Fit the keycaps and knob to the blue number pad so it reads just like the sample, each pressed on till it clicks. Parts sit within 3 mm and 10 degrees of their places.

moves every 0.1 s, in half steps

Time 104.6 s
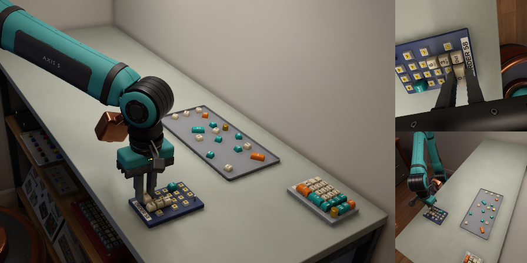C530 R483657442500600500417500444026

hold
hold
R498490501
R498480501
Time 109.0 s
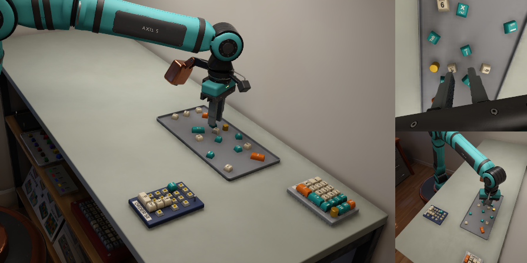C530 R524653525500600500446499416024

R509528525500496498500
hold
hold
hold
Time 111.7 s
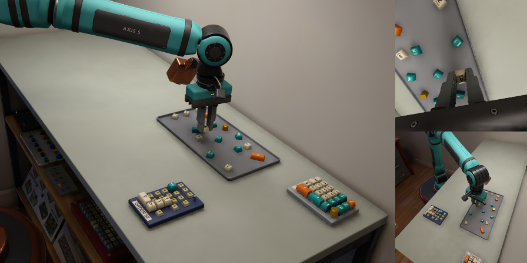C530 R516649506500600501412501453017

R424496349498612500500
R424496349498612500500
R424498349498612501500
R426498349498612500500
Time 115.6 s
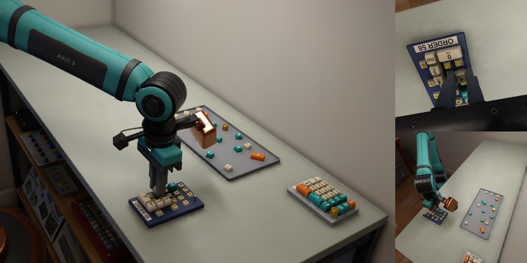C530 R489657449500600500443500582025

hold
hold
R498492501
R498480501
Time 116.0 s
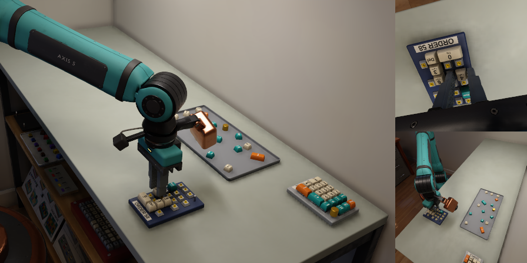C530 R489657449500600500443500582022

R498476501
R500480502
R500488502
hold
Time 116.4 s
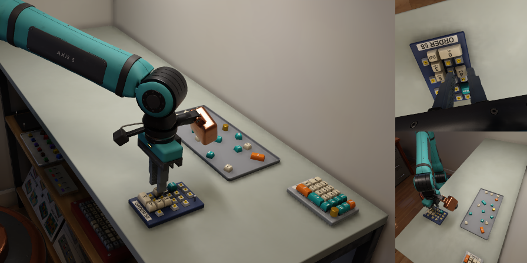C530 R489654449500600500443500582022

hold
R498496501500500500478
hold
hold
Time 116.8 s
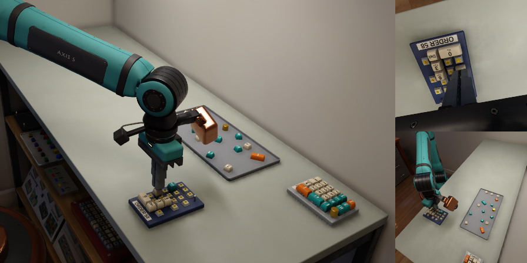C530 R490654449500600500443500582000

hold
R498500500
R498510500
R498522500
R498530501
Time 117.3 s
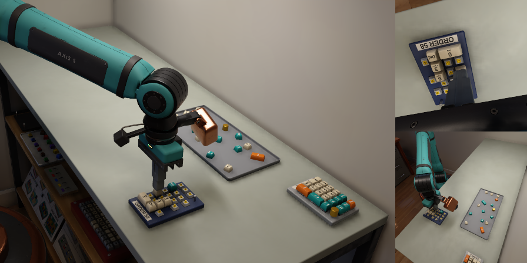C530 R490656449500600500443500582000

R498532501
R498526501
hold
hold
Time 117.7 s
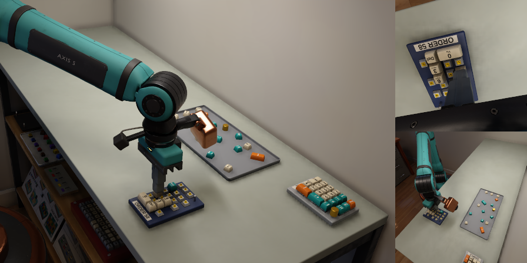C530 R490657449501600500443500582000

hold
R498496501
R499472504500504502500
R503458521500514500500
R510450543500528500500
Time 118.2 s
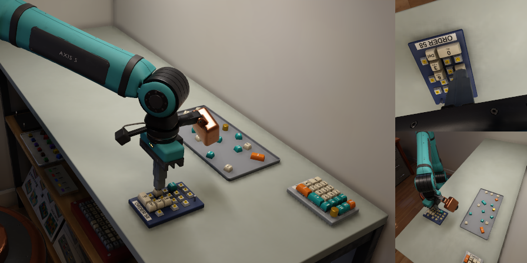C530 R490654450500600500446500584000

R519458578500550498500
R526470607500568500526
R536480636500588500500
R540484653500600500500
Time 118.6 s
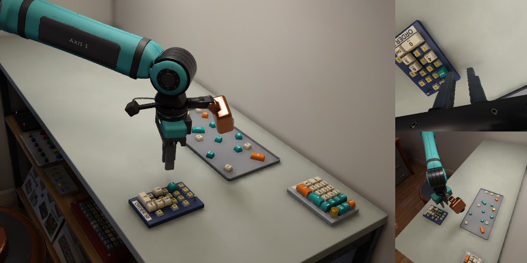C530 R495649467500600500481500598026

R545490667500608500500
R546494671500612498500
R546496673500612498500
R546496673500614498500
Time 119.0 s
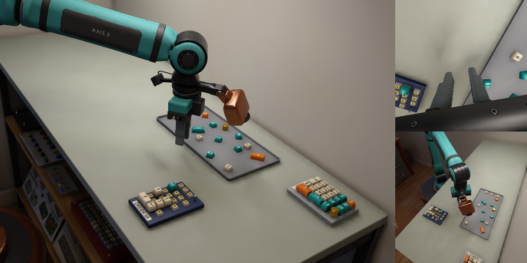C530 R502648493500600499540501592026

R546498673500614498500
R546498673500614498500
R546500673500614498500
R546502671502612500500
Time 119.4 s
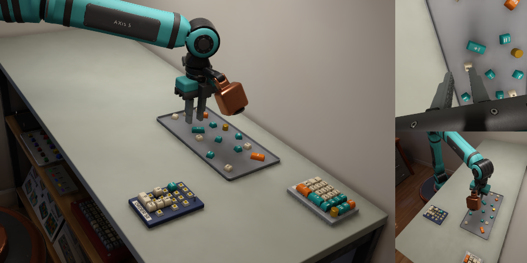C530 R510649520500600499586500552026

R543508660502606500500
R540512647502596500500
R531520622502580500500
R524526598502564500500
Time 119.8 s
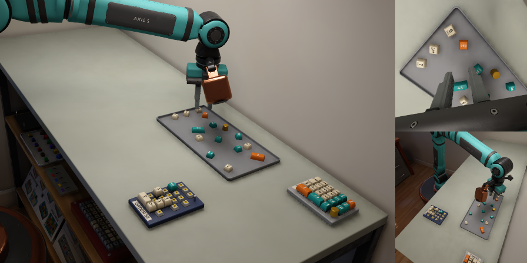C530 R516651541500600499600500508026

R517534570500546500500
R511536548500532500500
R506528528
hold
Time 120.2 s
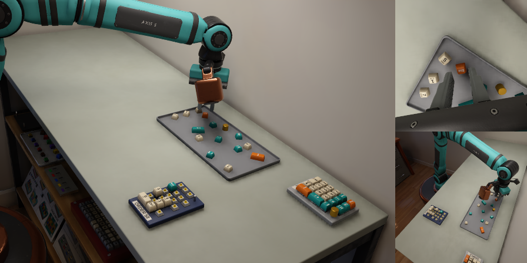C530 R518656550500600499599500486026

hold
hold
hold
R498508500
R496518499
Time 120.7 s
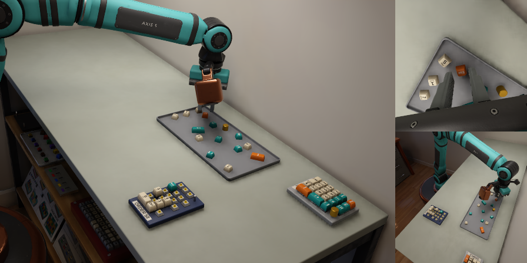C530 R518658551500600500599500485026

R496526499
R496526499
R498520500
hold
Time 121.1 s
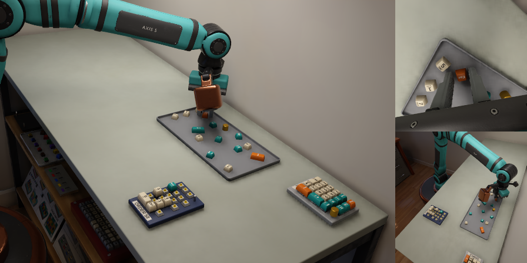C530 R518662551500600500599500485026

hold
R498500500500500498474
hold
hold
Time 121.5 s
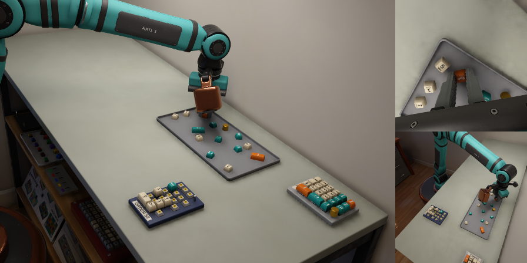C530 R518662550500600500599500485017

hold
R498496501
R498482501
R499466498500498500500
R494448482500486500500
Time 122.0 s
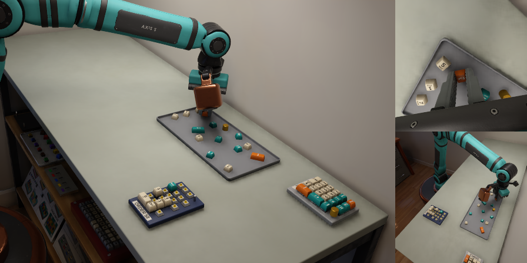C530 R518660550500600500599500486017

R491438461500472500500
R485438431500450500500
R481444403500432500500
R477460378500414500500
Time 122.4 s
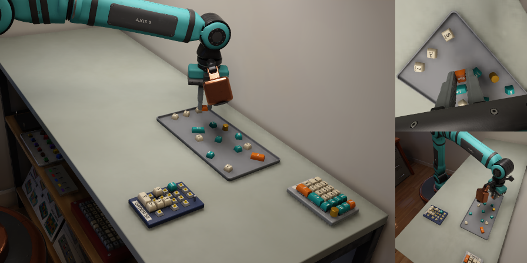C530 R516651540500600500599500513017

R473472360500400500500
R469484349500392500500
R468490345498388500500
R469494343498388500500
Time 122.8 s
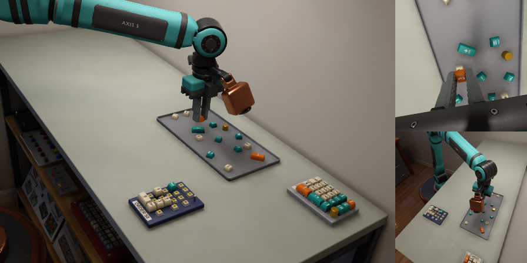C530 R512649516500600501576500565017

R471496343498388500500
R468498345498388500500
R468498345500388500500
R468498345500386500500
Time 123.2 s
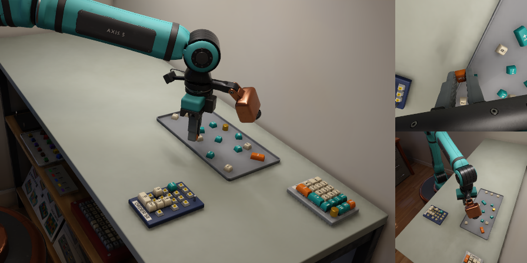C530 R508649492500600500525500597017

R470498345500388500500
R472500356499394498500
R473504368499404498500
R476506390498420500500
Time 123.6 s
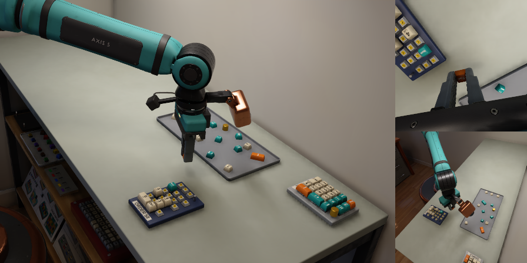C530 R504649469501600500469500595017

R482510412498436500500
R486512437500454502500
R489514458500468500500
R493510476500482500500
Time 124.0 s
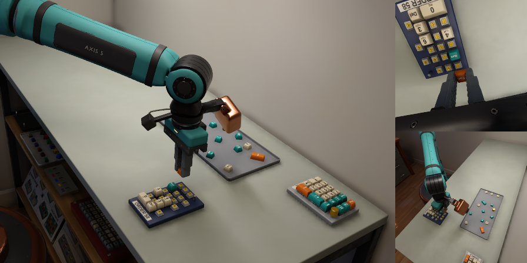C530 R502651459500600500446500584017

hold
hold
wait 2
R498506500
R498516500
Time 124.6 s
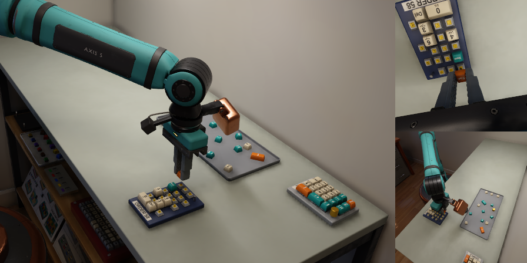C530 R502652458500600500444500583017

R498524500
R498524500
R496518499
R496510499
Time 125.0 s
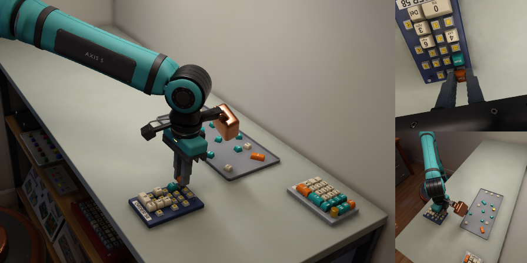C530 R502656458500600500444500583017

hold
R498500501
hold
hold
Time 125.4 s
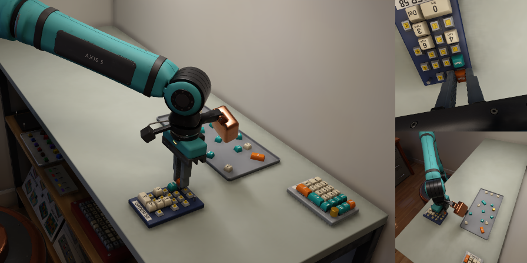C530 R502657458500600500444500583017

hold
R498496500500500500510
R498496500500500500505
R498494500
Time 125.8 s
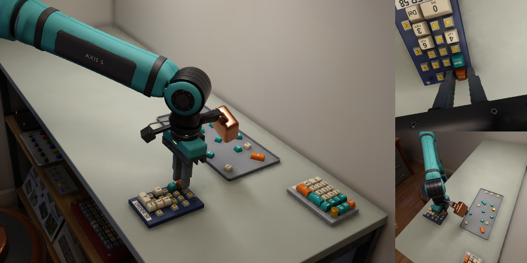C530 R502657457500600500444500583022

R498486501
R498478501
R498478501
R498484501
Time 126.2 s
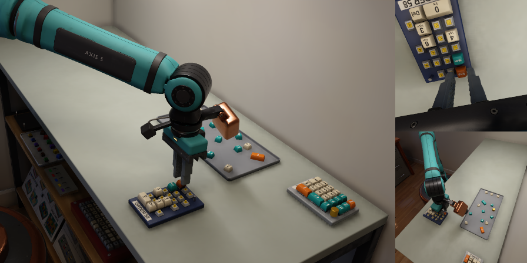C530 R502655458500600500444500583022

hold
hold
R498496501500500500478
hold
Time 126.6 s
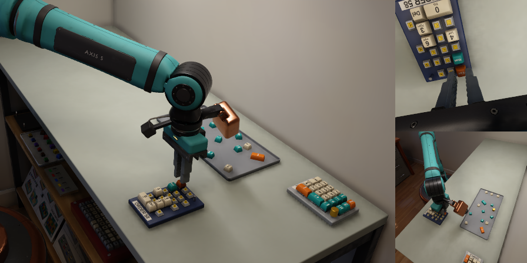C530 R502654458500600500444500583005

hold
hold
R498500501
R498510501
R498522501
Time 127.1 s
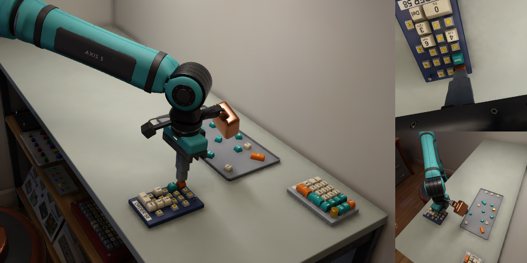C530 R502655458500600500444500583000

R498530501
R498532500
R498526500
hold
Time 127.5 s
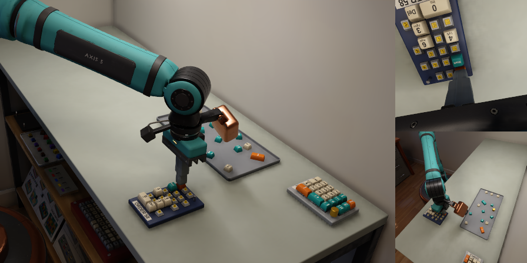C530 R502657458501600500444500583000

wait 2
R498496501
R499472504500498502500
R502458519500488500500
R507450539500476500500
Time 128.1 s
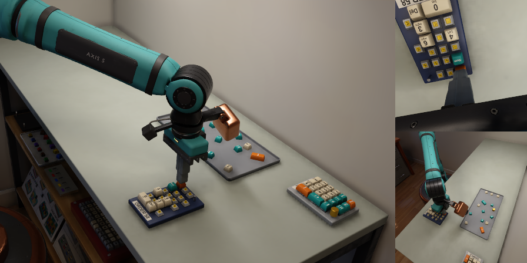C530 R503656458500600500443500582000

R515458569500460498500
R523468596500446500526
R532478620500430500500
R536484638500420500500
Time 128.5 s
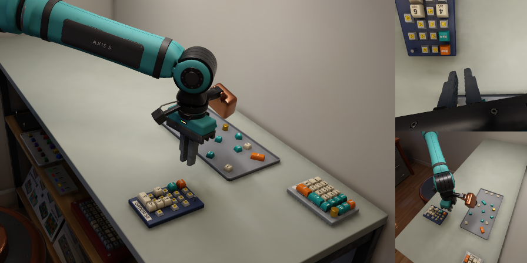C530 R506649471500600500424500565023

R539490649500414500500
R540494653500412500500
R540496655500410500500
R540498655502410500500
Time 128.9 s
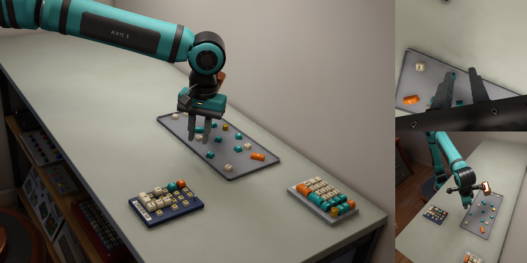C530 R512649494500600499403500523026

R540498653502410500500
R538502653502412500500
R538508644502416500500
R533514631502424500500
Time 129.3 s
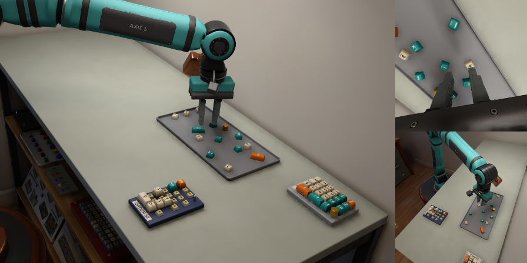C530 R519649518500600499403500474026

R528520609502436500500
R521526587500448498500
R514532563500464498500
R508536543500476498500
